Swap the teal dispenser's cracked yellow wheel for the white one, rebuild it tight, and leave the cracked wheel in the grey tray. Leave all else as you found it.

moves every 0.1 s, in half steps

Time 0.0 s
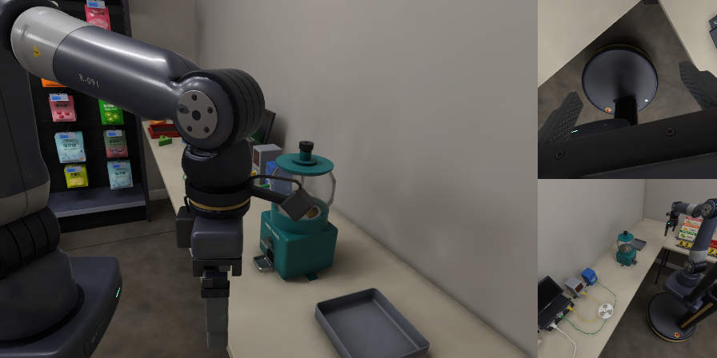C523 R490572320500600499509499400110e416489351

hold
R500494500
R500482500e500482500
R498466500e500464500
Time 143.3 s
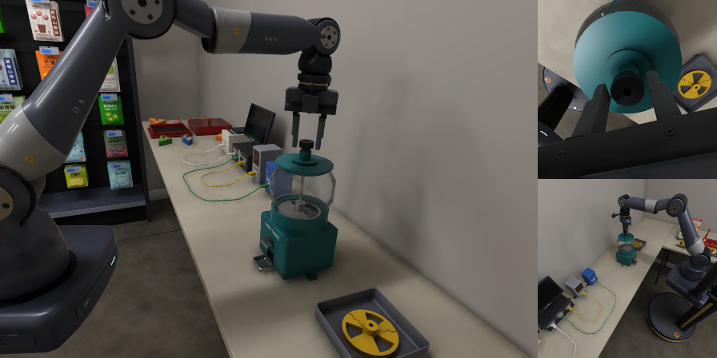C523 R526551420500600500600500493042e450487384

R496498497500390498500
R496498497502388498500
R498498498502388500500
R500498498500392500500
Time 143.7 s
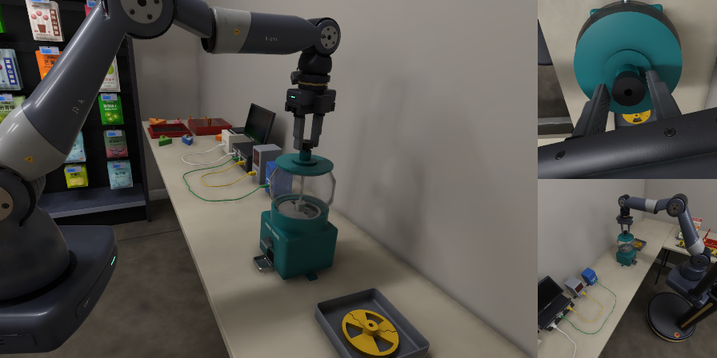C523 R526551420500600500572500569042e450486384

R498498498500390498500
R496500497500388498500
R496498497500390498500
R498498498500398500500
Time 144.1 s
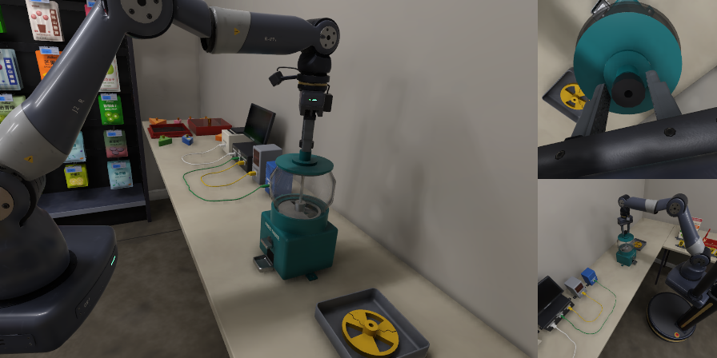C523 R526551420500600500497500600042e449486384

R498498498500438500500
R498498498502478500500
hold
hold
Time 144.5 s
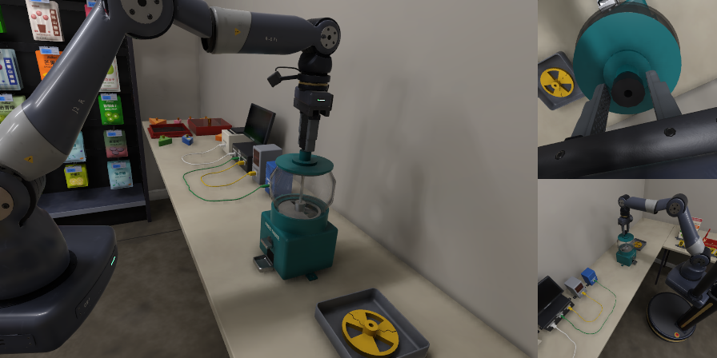C523 R526551420500600500479500598042e450486384

R498498498500546500483
R498500498498592500500
R498500498498610500500
R499500496500610500500
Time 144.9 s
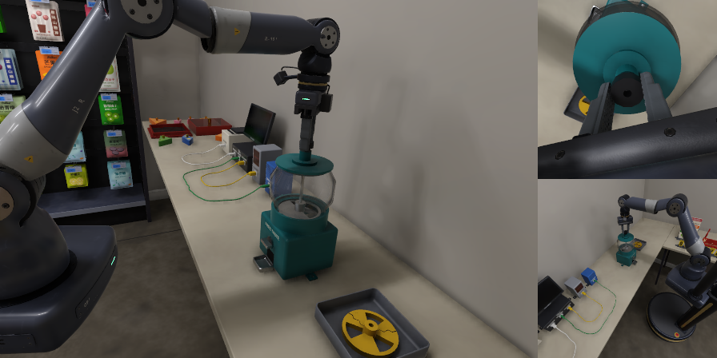C523 R526551420500600500542500591031e450486384

R497500495500612502500
R497498495500610502500
R497498495500610502500
R497498495500612502500
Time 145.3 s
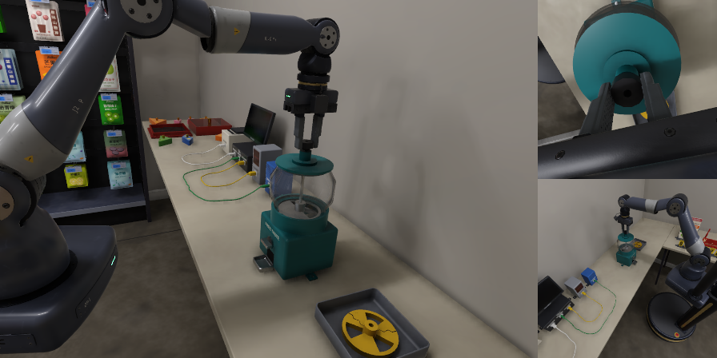C523 R526551420501600500596499530031e449486384

R497498495500612502500
R497500495500610502500
R497500495500610502500
R497500495500612502500
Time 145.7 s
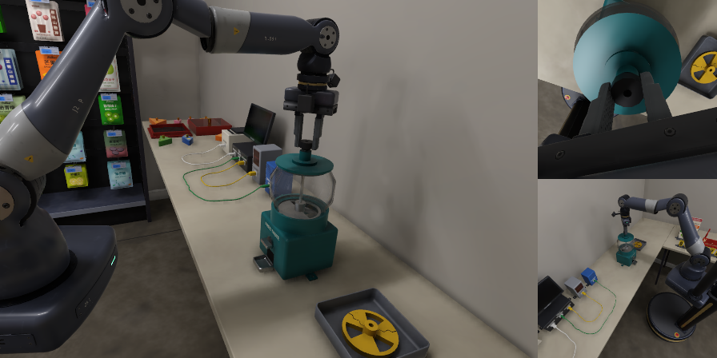C523 R526551420501600500586499449031e449486384

R497500495502610502500
R497500495502608502500
R495500495502610502500
R495500495502612502500
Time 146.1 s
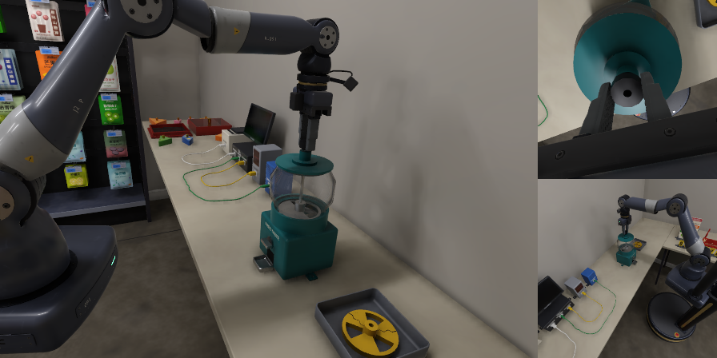C523 R527551420501600499521499402031e449486384

R494500497502610502500
R494498497502610502500
R494498497502610502500
R496498497502612502500
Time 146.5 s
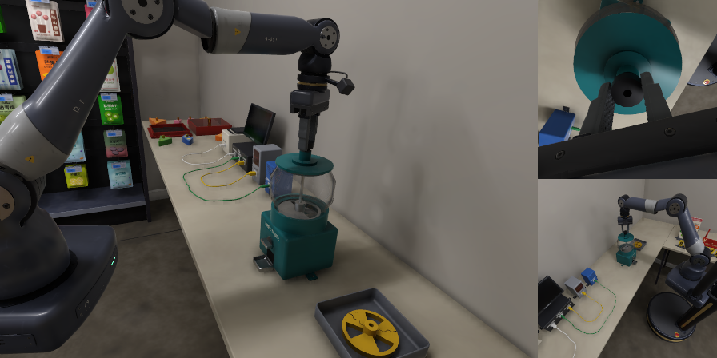C523 R526551420501600499442499419031e449486384

R496498497502610502500
R496498497502610500500
R496500497502610500500
R496500497502610500500
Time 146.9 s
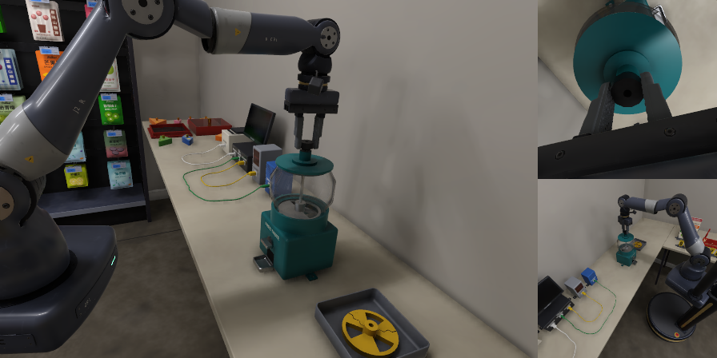C523 R526552420500600499401500489031e450487384

R496500497502610500500
R496500497502610500500
R496500497502610500500
R496500497500602500500
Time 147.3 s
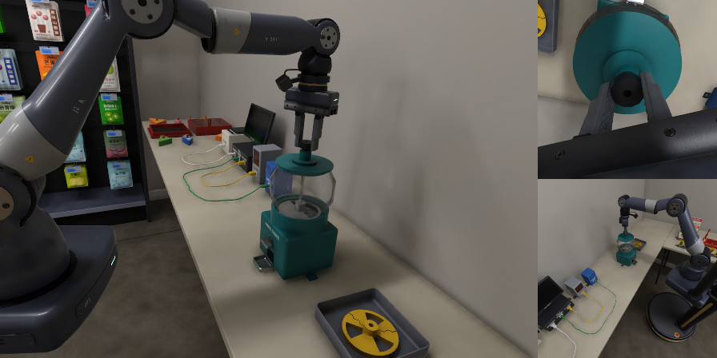C523 R526552420500600500424500565031e450486384

R496498497500564500500
R496498497502524500500
hold
hold
